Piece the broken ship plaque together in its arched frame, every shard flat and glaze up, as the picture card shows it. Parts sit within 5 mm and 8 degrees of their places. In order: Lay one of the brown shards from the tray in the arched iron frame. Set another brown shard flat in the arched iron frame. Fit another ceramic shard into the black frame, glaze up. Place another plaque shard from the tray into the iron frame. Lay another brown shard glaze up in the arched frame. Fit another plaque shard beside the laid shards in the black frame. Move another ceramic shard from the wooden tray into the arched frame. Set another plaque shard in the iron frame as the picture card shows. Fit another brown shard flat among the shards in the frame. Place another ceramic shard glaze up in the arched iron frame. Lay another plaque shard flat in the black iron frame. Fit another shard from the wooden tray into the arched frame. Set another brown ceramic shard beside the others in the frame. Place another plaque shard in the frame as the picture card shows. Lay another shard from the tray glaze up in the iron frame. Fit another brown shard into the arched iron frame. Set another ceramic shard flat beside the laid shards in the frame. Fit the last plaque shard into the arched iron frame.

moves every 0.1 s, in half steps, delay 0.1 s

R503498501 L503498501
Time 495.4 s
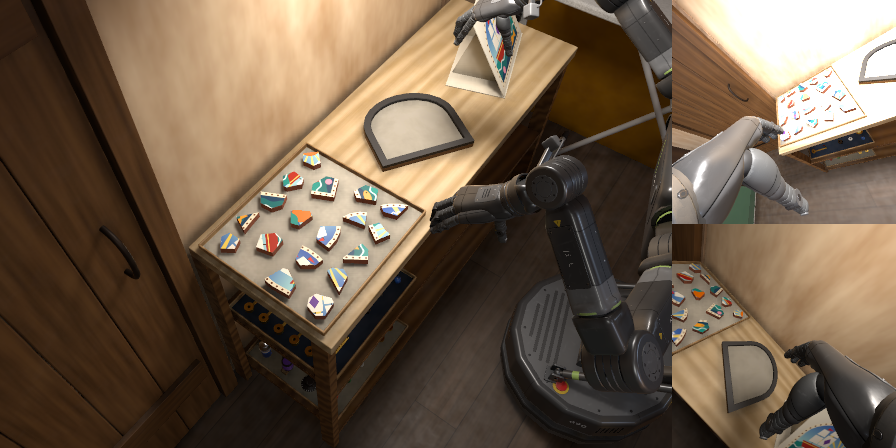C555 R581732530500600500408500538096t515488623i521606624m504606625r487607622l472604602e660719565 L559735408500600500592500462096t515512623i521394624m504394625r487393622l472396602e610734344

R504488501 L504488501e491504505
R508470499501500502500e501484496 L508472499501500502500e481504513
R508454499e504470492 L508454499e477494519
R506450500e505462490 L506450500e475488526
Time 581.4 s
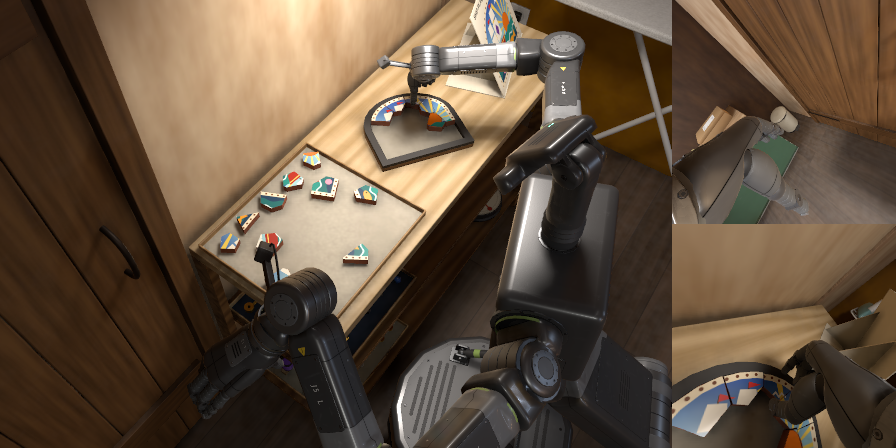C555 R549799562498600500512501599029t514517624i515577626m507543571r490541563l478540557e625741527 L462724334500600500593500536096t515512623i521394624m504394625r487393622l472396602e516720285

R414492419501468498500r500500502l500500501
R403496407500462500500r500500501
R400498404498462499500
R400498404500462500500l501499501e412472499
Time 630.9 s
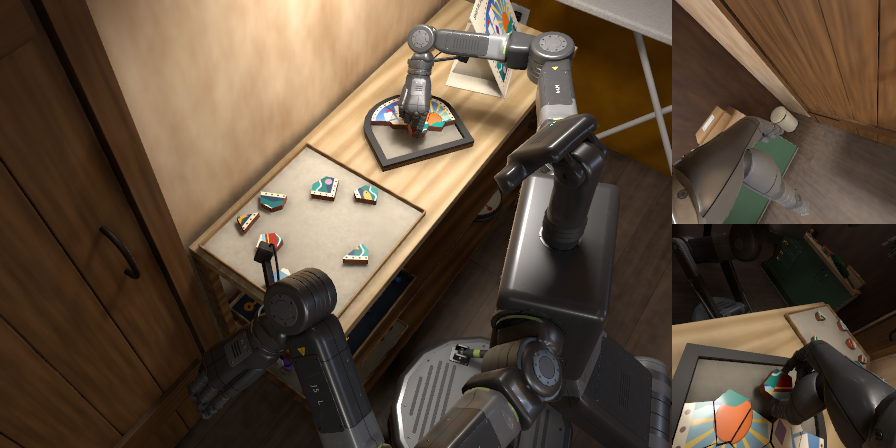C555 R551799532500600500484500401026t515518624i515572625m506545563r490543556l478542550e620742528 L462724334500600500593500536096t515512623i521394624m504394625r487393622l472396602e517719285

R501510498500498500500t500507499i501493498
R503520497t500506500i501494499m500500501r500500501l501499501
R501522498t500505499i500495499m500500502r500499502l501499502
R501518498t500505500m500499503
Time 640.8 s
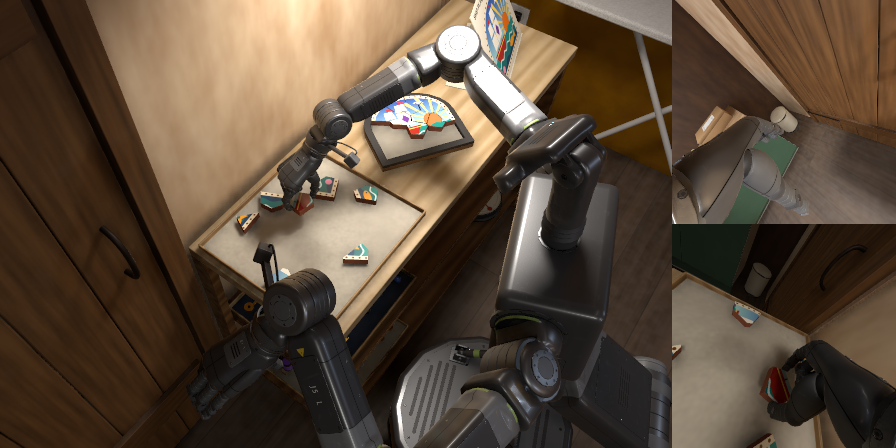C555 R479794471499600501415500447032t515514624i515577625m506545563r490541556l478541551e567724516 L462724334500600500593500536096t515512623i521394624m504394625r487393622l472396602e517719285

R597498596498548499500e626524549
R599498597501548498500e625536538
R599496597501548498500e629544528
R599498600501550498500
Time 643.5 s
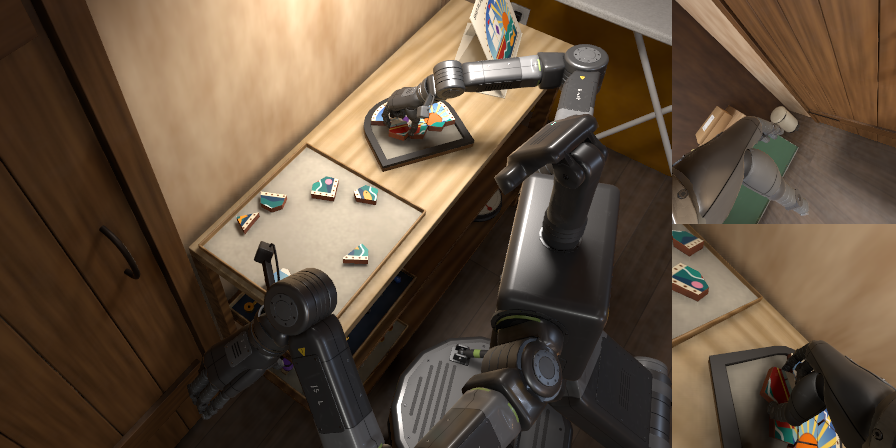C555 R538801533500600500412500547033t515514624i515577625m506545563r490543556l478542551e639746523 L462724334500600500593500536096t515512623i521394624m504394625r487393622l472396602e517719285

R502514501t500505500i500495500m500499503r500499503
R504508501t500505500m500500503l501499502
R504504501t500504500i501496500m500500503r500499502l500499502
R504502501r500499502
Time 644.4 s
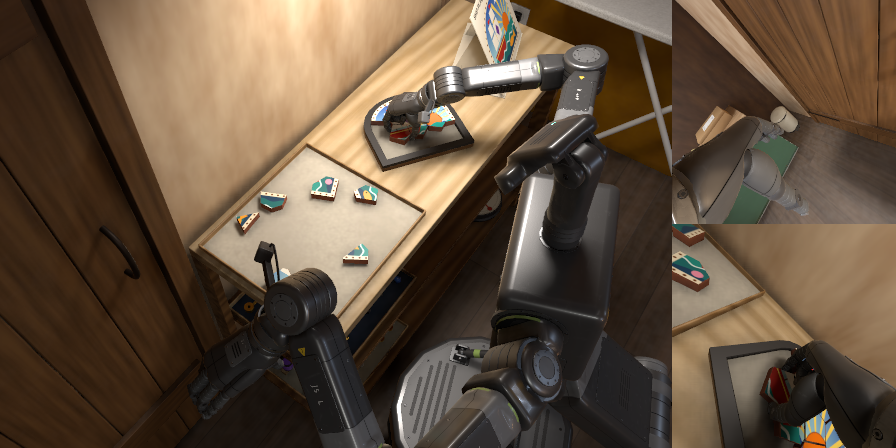C555 R539806534500600500411500546032t515513624i515577626m506543569r490541562l478540555e639746523 L462724334500600500593500536096t515512623i521394624m504394625r487393622l472396602e517719285

Rt500501500i500499500
R500496500t500499500i500501500m500500499e500508497
R500492500t500499500i500501500
R500488500t500498500i500502500
R500476497t500497500i500503500
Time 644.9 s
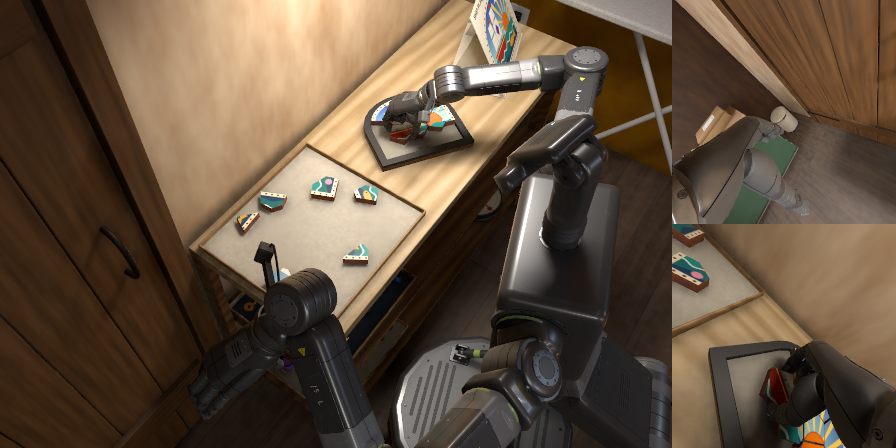C555 R539805534500600500411500546035t515512624i515579626m506543568r490541562l478540555e640747522 L462724334500600500593500536096t515512623i521394624m504394625r487393622l472396602e517719285

R494462495t500494500i500507500m500500501
R479460485503498500500t500490500i500511500m500500503r500500502l500500502
R458468472505494497500t500494500m500500505l500499503
R428480455507490495500
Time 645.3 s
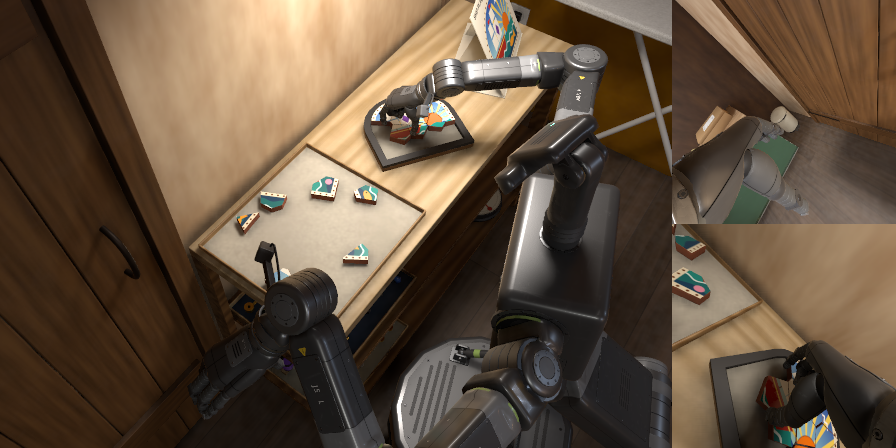C555 R536798532500600502411499545047t514504625i515588626m506543570r490541563l478540557e638747523 L462724334500600500593500536096t515512623i521394624m504394625r487393622l472396602e517719285

R406492441510490495500m500500503r500500502l501499502
R395498432511488496500e369444525
R391498428512486495500e358442510
R389496429512486495500r500499501e354446496
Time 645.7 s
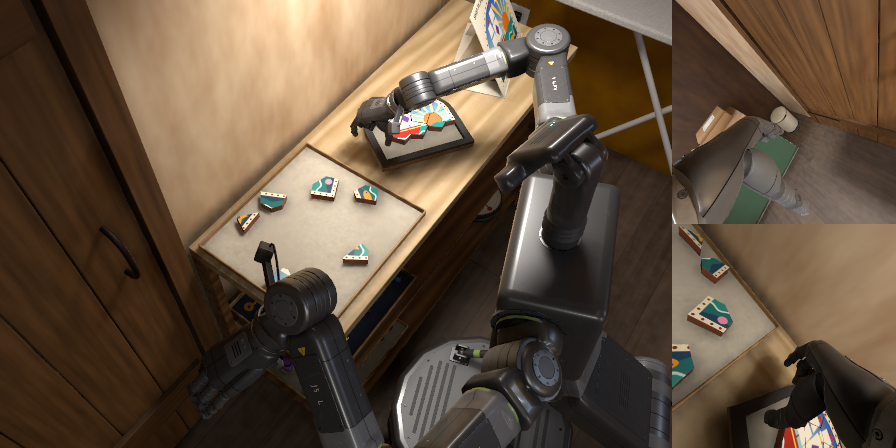C555 R517797519503600509407500538049t515503624i515591626m506543574r490541565l479539559e617737528 L462724334500600500593500536096t515512623i521394624m504394625r487393622l472396602e517719285

R389498427511486496500
R391498428511486496500
R391500428513486498500
R391504428513486498500e374486448
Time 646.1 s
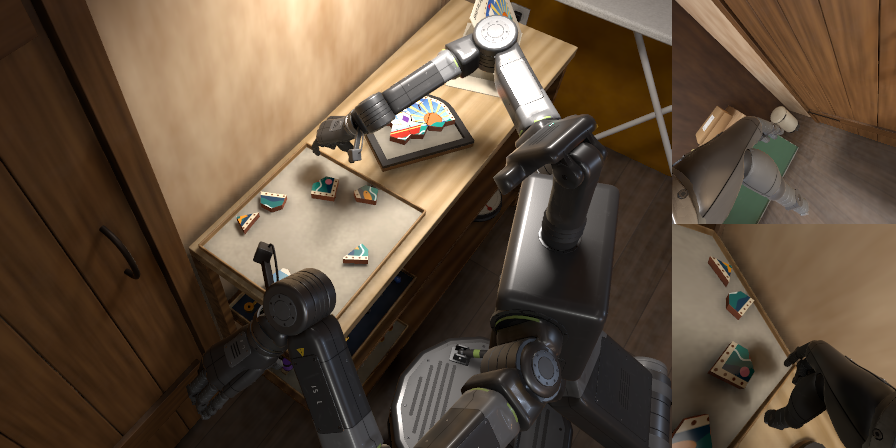C555 R493797504506598518404501528049t515503624i515591626m506543574r490540566l479539559e586727525 L462724334500600500593500536096t515512623i521394624m504394625r487393622l472396602e517719285

R392506426511486499500e379488436
R393512428511486499500
R400520433511488499500
R416520444510488501500
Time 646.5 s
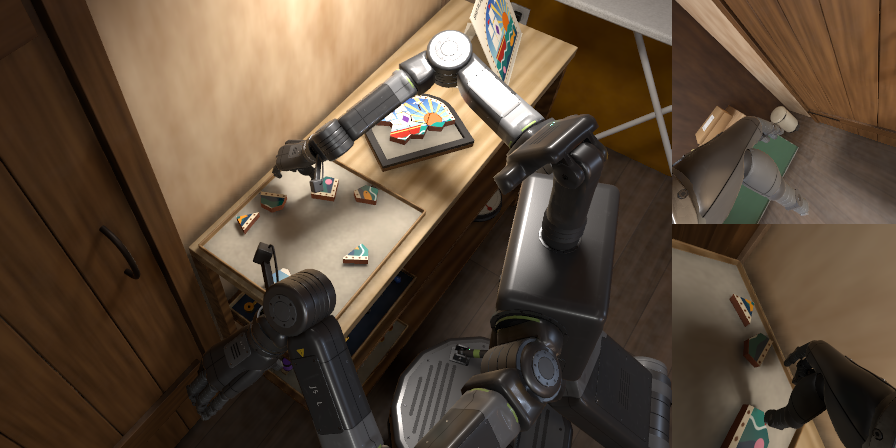C555 R470799488506596527402501518049t515503624i515591626m506543574r490540566l479539559e559726511 L462724333500600500593500536096t515512623i521394624m504394625r487393622l472396602e517719285

R434516457507490501500
R460510476504494501500
R482504490
R496500499502500501500
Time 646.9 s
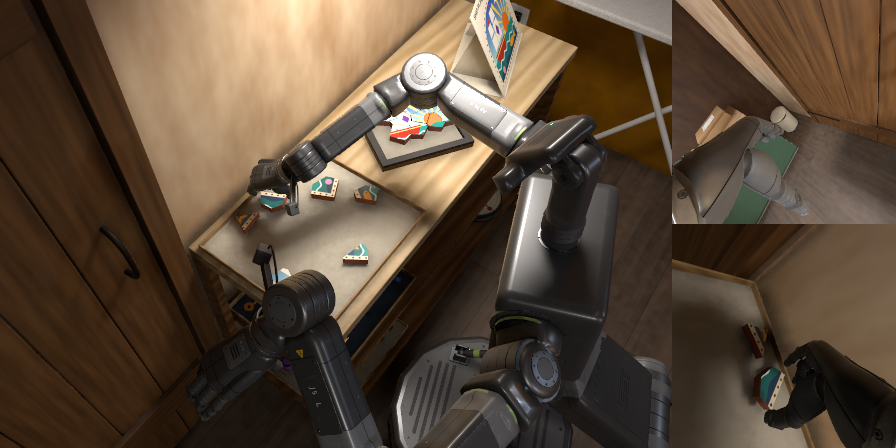C555 R457803480505595532401500513049t515503624i515591626m506543574r490540566l479539559e546730499 L462724333500600500593499536096t515512623i521394624m504394625r487393622l472396602e517719285

R502498501
hold
hold
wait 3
R505496504
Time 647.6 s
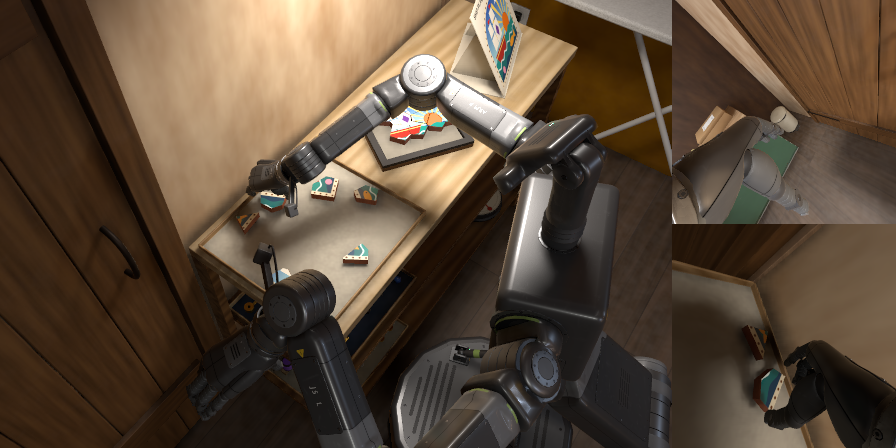C555 R457803480504595532401500513049t515503624i515591626m506543574r490540566l479539559e545731498 L462724333500600500593499536096t515512623i521394624m504394625r487393622l472396602e517719285

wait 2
R503498500
hold
R503506500t501505500i500497500e495500496
R502518501e494506495
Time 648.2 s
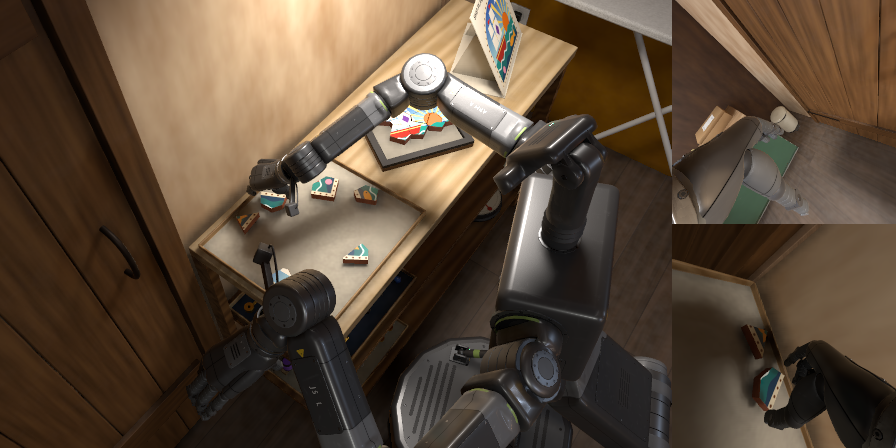C555 R457803480504595532401500513049t515503624i515591626m506543574r490540566l479539559e545731499 L462724333500600500593499536096t515512623i521394624m504394625r487393622l472396602e517719285

R502524501i500497500e495512496
R502520501t500504500i500497500e497512497
R504514501t500504500i500497500
Rt500504500i500497500
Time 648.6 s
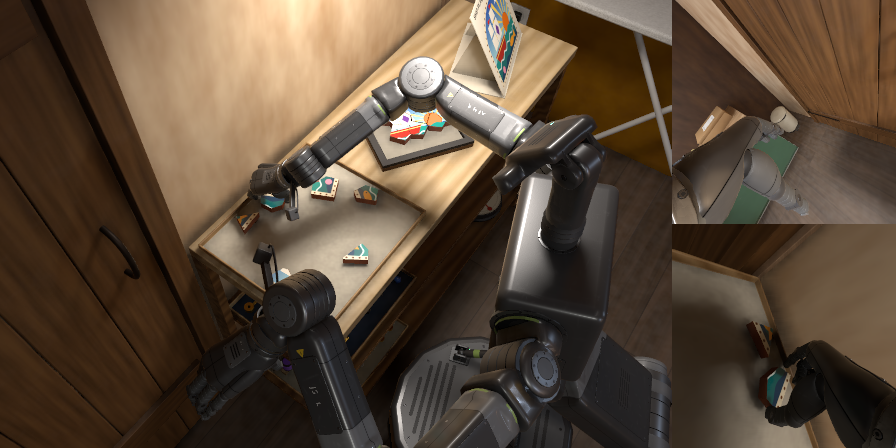C555 R457807480504595532401500513042t515508624i515587626m506543574r490540566l479539559e544732498 L462724333500600500593500536096t515512623i521394624m504394625r487393622l472396602e517719285

Rt500504500i500496500
R502498501t500504500
Rt500499500i500500499
Rt500504500i500496500m500500499
Rt500508500i500492500m500500497r500500497l500500498
Rt501511499i501489500
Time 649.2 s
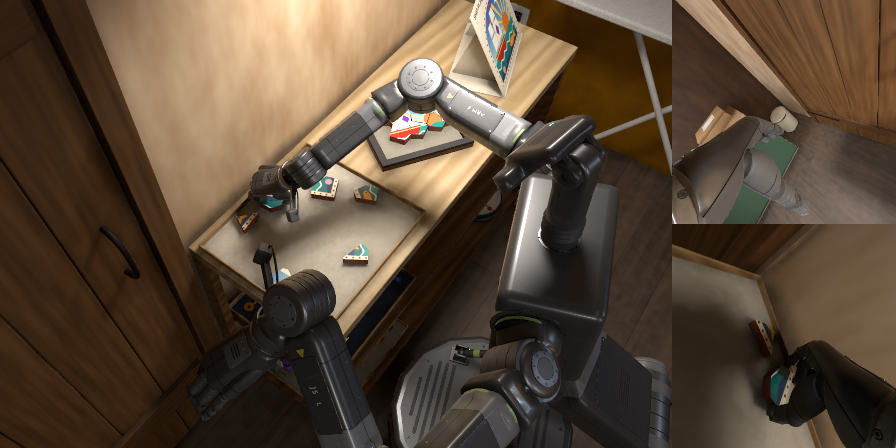C555 R457808480504595532401500513038t515511624i515584625m506543574r490540566l479539559e544733498 L462724333500600500593499536096t515512623i521394624m504394625r487393622l472396602e517719285

R503494500m500500497r500500497l501500497
R503488500t501512499i501488499m500500497r500500497
R503472503m500500497l501501497
R503450503m500500497r500500497
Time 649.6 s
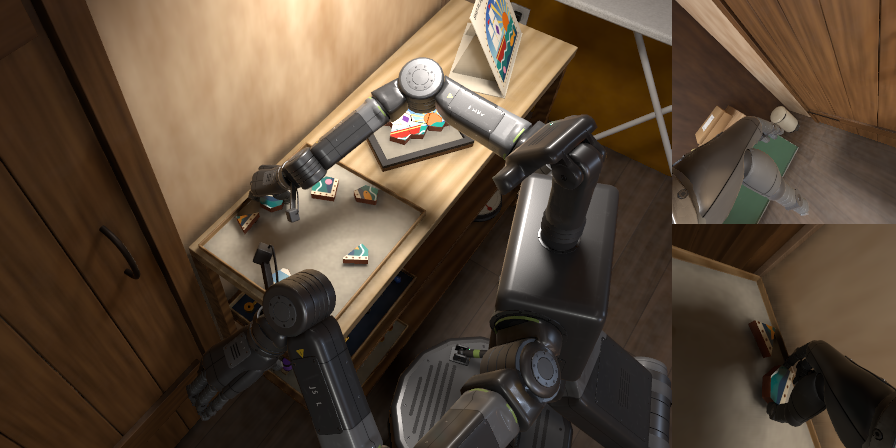C555 R457807480504595532401500513036t516513624i516583626m506543570r491540562l479539556e544732498 L462724333500600500593499536096t515512623i521394624m504394625r487393622l472396602e517719285

R513438506500508500500m500500497r499500497l500500498
R531444513500522500500m500500497l500500498e512464505
R556462527500546500500m500500497r500501498e516468509
R584480543500570500500e520478514
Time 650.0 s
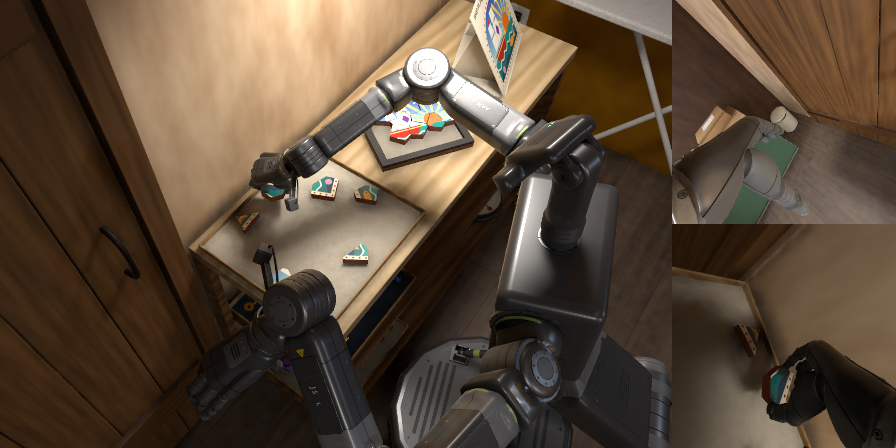C555 R460797481506595532402500520036t516512625i515583626m506543566r490540559l479540553e547726499 L462724333500600500593499536096t515512623i521394624m504394625r487393622l472396602e517719285

R608494555500588500500m500501498r500501498l500501499e518486516
R621498561500598500500e521488518
R627498564500604497500e525498524
R630498566500606497500m500501499r499501499l500501499e534504531
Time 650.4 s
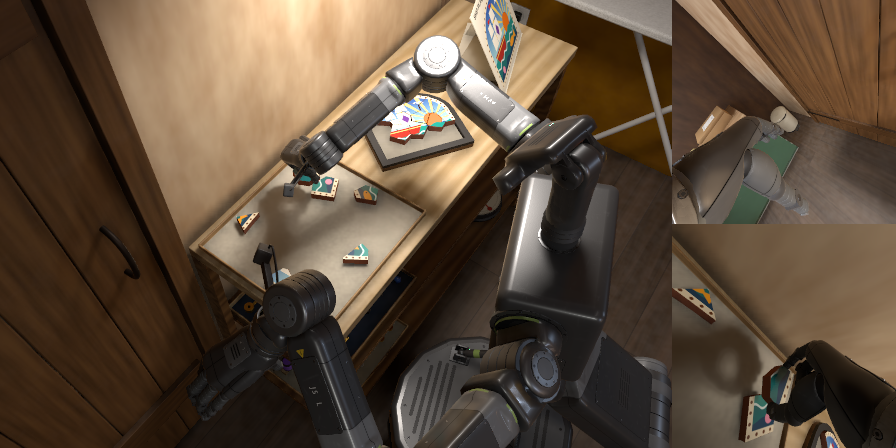C555 R481795492522595522430499571036t516512625i515583626m506544563r490541557l479541552e552722503 L462724333500600500593499536096t515512623i521394624m504394625r487393622l472396602e517719285

R630498566500606497500e540510537
R630498566501606498500e552508541
R633504566500606497500e566516549
R633504566500604497500e579520552
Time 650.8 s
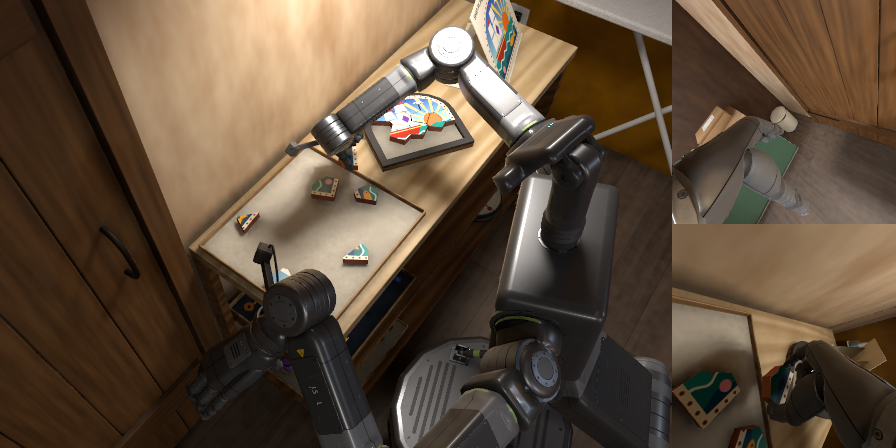C555 R508794505531595500500500600037t516512625i515583626m506545563r490542556l478541551e561724512 L462724333500600500593499536096t515512623i521394624m504394625r487393622l472396602e517719285

R633508566500602497500e591522551
R630514563500602497500
R618516556498592499500
R597516546498576499500
